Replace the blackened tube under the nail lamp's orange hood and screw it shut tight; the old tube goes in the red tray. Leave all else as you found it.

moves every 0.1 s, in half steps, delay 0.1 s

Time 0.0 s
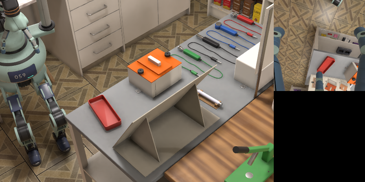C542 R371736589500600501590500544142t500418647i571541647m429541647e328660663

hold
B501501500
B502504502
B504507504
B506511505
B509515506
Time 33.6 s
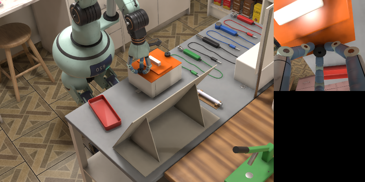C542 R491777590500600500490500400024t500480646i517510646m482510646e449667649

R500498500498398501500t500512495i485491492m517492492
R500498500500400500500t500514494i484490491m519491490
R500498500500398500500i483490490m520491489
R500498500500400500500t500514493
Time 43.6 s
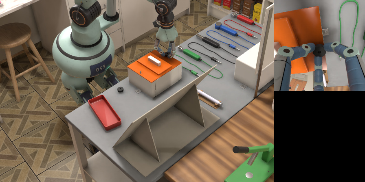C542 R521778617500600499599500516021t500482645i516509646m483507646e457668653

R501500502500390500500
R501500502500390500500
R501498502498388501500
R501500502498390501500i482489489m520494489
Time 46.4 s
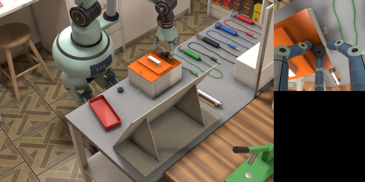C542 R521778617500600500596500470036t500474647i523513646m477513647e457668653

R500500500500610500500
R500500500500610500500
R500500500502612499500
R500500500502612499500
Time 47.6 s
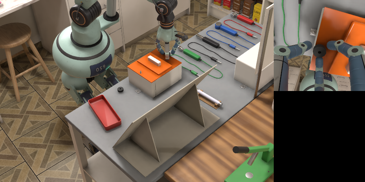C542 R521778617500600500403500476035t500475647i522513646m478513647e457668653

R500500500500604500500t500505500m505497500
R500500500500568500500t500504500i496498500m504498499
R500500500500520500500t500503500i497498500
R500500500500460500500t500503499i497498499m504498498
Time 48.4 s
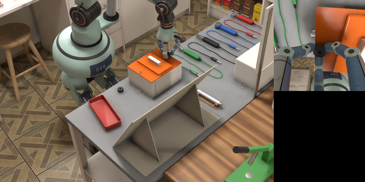C542 R521778618500600501411500454021t500482646i516511646m484508646e457669653

R502498499498390501500
R502498499500390500500m520492489
R502498499500390500500
R502498499500390500500
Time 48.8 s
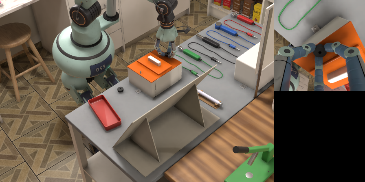C542 R521778618500600500465500406021t500482646i516511645m484508646e457669653

R502498499500390500500
R502498499500390500500
R502498499500388500500
R503498501500390500500i484488490m521493489
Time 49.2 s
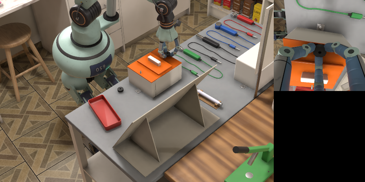C542 R521778617500600500546500411021t500482646i516511645m484508646e457668653

R503498501498390501500
R503498501498388501500
R503498501500388500500
R503498501500390500500
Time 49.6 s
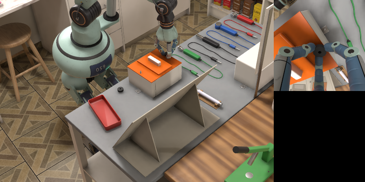C542 R521778617500600500597500474021t500482646i516510645m484508646e457668653

R501498502500388500500
R502498503498388501500
R501498502498388501500
R501498502500388500500
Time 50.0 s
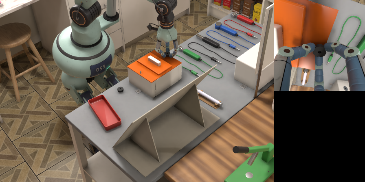C542 R521778617500600499578500563021t500482646i516510646m484508646e457668653

R499498503500388500500m521494489
R499498503498390501500
R499498503498390501500
R499498503499388503500
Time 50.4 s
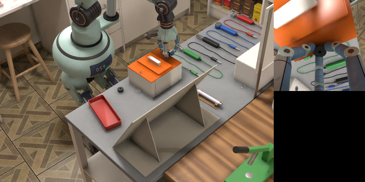C542 R521778617501600500516500599021t500482646i517510646m485508646e457668653

R498498501499390503500t500510495i487491492m515495492
R498498501500390500500t500504499i495497498m505498498
R498498501500396500500t500499500i501500500m499500500
R498498501500436500500t500497500i502501500m497502500
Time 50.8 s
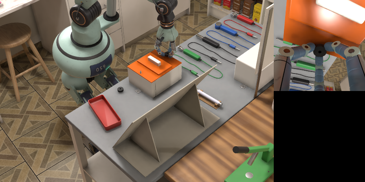C542 R521778617500600500438500578022t500481646i517510646m484508646e457668653

R500500500500478500500t500495500i504502500m497503500
Rt500494500i505503500m495505500
hold
R500500500500508500500
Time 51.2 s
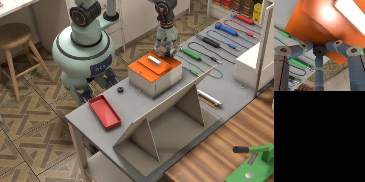C542 R521778617500600500424500565033t500475646i521513646m480512646e457668653

R500500500500546500500
R500500500500588500500
R500500500500608500500
R500500500500610500500
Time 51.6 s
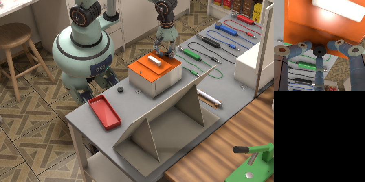C542 R521778617500600500460500591037t500474646i523514646m477513646e457668653

R500500500502612499500
R500500500502612499500
R500500500500610500500
R500500500500610500500
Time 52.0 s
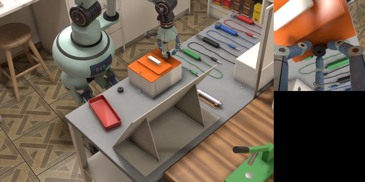C542 R521778617500600500541500591037t500474646i523514646m477513646e457668653

R500500500502608499500
R500500500502610499500
R500500500500612500500
R500500500500610500500
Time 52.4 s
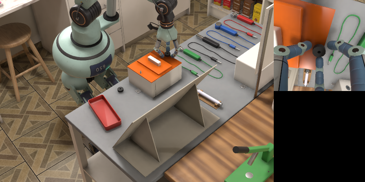C542 R521778617500600500595500531037t500474646i523514646m477513646e457668653

R500500500502610499500
R499500498502612499500
R500500500500610500500
R500500500500610500500
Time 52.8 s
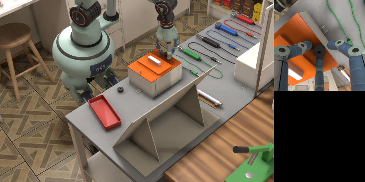C542 R521778617500600500587500451037t500474646i523514646m477513646e457668653

R500500500500612500500
R500500500499610498500
R500500500501612497500
R500498500502612499500
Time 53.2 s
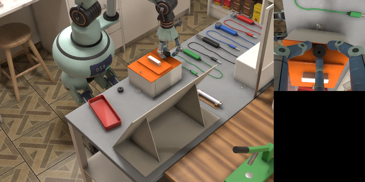C542 R521778617500600500523500403037t500474646i523514646m477513646e457668653

R500500500502610499500
R500500500500610500500
R500500500500610500500
R500500500500608500500
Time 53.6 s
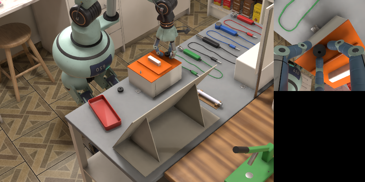C542 R521778617500600500443500418037t500474646i523514646m477513646e457668653

R500500500500610500500
R500500500499610498500t500504500i496497500m503498500
R500500500499612498500i492495500
R500500500502604499500t500504500i497498500m503498500
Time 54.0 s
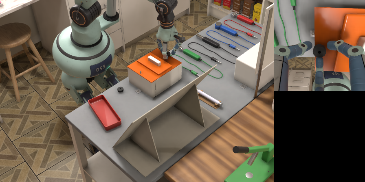C542 R521778617500600500400500498031t500477646i520512646m479512646e457668653

R500500500502566499500t500504500i496498500m503498500
R500500500500520500500t500504500i497499500m503498500
R501500502498460501500m503498500
R501500502498412501500t500502499i497498499m503498499
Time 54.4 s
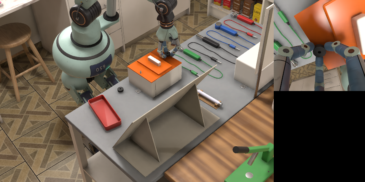C542 R521778617500600500401500514025t500480647i517511647m482510646e457668653

R500500500500390500500t500506497i492494495m508496496
R499500498500388500500t500511495i486489492m514494493
R500500500500388500500t500513493i483487489m518492490
R500498500498388501500t500514493i483487489m518492490
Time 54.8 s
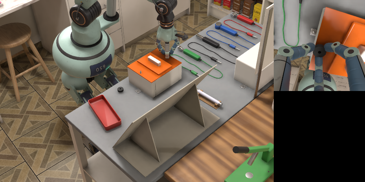C542 R521778617500600500416500446022t500482646i516510646m483508645e457668653

R500498500498388501500m518493490
R502498499500388500500t500513494
R502498499500390500500i483486489
R502498499498390501500m518494491
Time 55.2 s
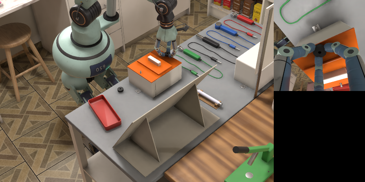C542 R521778617500600500495500400021t500482645i515510646m483508645e457668653

R502498499498390501500
R502498499500388500500
R502498499500390500500
R503498501498388501500
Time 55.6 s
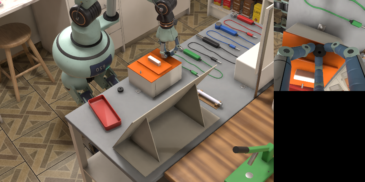C542 R521778617500600500571500429021t500482645i516510646m484508645e457668653

R501498502498390501500i484486489m518495491
R501498502498390501500
R501498502498390501500
R501498502501388502500
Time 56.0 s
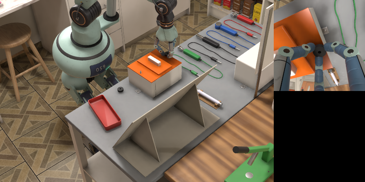C542 R521778617500600500600500494021t500482645i516509646m484508645e457668653

R501498502501388502500
R501498502498388501500
R501498502498388501500
R501498502500388500500
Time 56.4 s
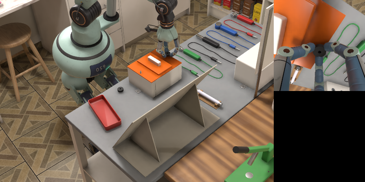C542 R521778617500600500572500570021t500482646i516509646m484508645e457668653

R499498503500388500500m518496491
R498498501498390501500
R498498501498388501500
R498498501500388500500t500510495i487490492m513496494
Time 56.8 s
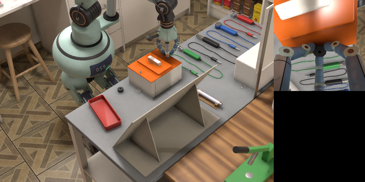C542 R521778617500600500486500599021t500482646i517509646m485509645e457668653

R498498501500388500500t500503499i495496498m504498499
R498498501498398501500t500499500i501501500m499500500
R500498500500436500500t500497500i502501500m497502500
R499500498t500496500i504502500m496503500
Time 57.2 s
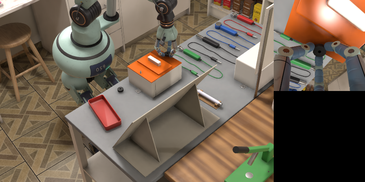C542 R521778617500600500427500569024t500480646i518510646m483509646e457668653

hold
hold
R501500502500546500500t500498500i502501500m499501500
R501500502500592500500t500498500m498501500
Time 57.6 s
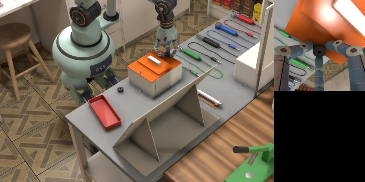C542 R521778617500600500427500569032t500476646i521512646m480511646e457668653

R500500500500610500500t500498500i501501500m498502500
R500500500500612500500m498501501
R500500500500612500500m499501501
R500500500502610499500t500499501
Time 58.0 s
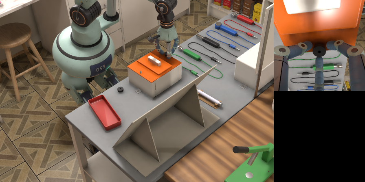C542 R521778617500600500500500600036t500474646i522513646m477513646e457668653

R500500500502612499500i501501500
R500500500500612500500
R500500500500612500500
R500500500502610499500
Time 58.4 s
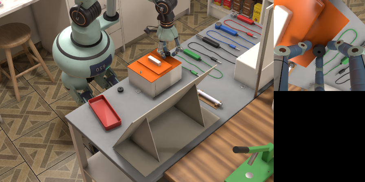C542 R521778617500600500574500567037t500473647i523513646m477513647e457668653

R500500500502610499500
R500500500502610499500
R500500500500610500500
R500500500500610500500
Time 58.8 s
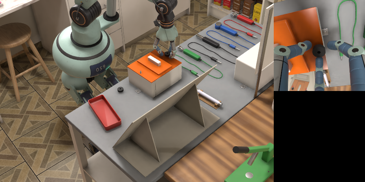C542 R521778617500600500599500490037t500473647i523514646m477513647e457668653

R500500500502610499500
R500500500502612499500
R500500500500612500500
R500500500500610500500
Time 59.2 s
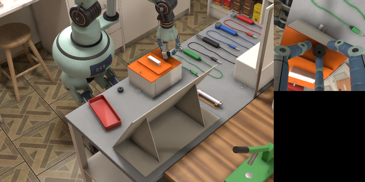C542 R521778617500600500559500419037t500473647i523514646m477513647e457668653

R500500500499610498500
R500500500499610498500
R500500500502612499500
R500500500502608499500
